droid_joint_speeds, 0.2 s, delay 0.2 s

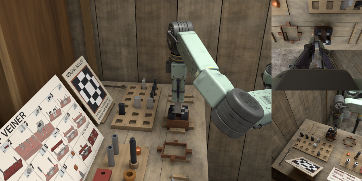R joints -61 106 61 123 61 104 111, 570 -27 149, 1 0 -100, -1 -100 0, 11. Torso joints 558. Base. Camera 541 889 675, 18 -86 -48, -98 -18 -4

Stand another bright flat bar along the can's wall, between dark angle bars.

[0.00, -0.01, 0.01, 0.01, 0.01, 0.00, 0.01, 1.00, 0.000, 0.000, 0.000, 0.00]
